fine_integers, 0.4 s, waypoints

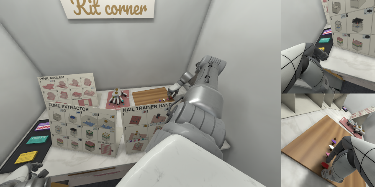R 264 -772 32, 0 0 -100, 61 79 0, 10, tips 15 32 134, 16 70 135, 7 47 80, -11 43 71. L 468 134 133, 0 0 -100, -100 0 0, 104, tips 9 10 133, 25 -112 135, 6 -113 135, -11 -113 131. Base. Head -53 41. Camera 104 -71 660, 45 -60 -66, -80 -61 0
26368,-77220,3170,10051,29704,-37,1009,1546,3179,13419,1635,6958,13543,704,4656,8002,-1072,4322,7140,46847,13401,13265,-22215,22213,46,10370,877,993,13308,2490,-11245,13485,648,-11257,13531,-1137,-11329,13127,0,0,0,-9190,7204

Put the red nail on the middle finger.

26370,-77205,3168,10049,29704,-34,68,1691,3854,13422,1739,6182,13554,695,4655,8042,-1074,4322,7149,46860,13397,13260,-22220,22218,48,10370,876,993,13308,2490,-11245,13485,648,-11257,13531,-1138,-11329,13127,-3,-3,1,-9168,7211
